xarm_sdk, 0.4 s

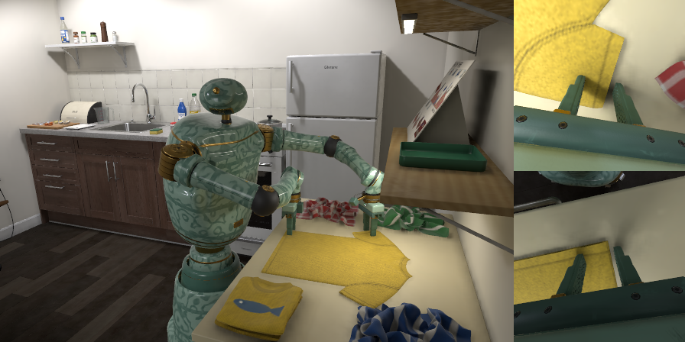R 320 124 774, 0 -1 -100, -29 96 -1, 42. L 576 282 774, 1 0 -100, -74 67 -1, 42. Base. Camera 998 -1035 1392, -56 78 -27, 81 58 -2
right.set_servo_cartesian([320.0, 123.9, 773.7, -179.4, -0.2, -163.3])
right.set_gripper_position(324)
left.set_servo_cartesian([576.3, 281.5, 773.5, -179.2, 0.4, -131.9])
left.set_gripper_position(323)
base.move(0.0, 0.0, 0.0)

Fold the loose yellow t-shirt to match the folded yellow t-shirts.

right.set_servo_cartesian([321.0, 120.0, 771.3, -180.0, -0.7, -163.3])
right.set_gripper_position(232)
left.set_servo_cartesian([578.6, 279.3, 770.0, -179.9, 0.3, -131.9])
left.set_gripper_position(231)
base.move(-0.1, 0.1, 0.0)
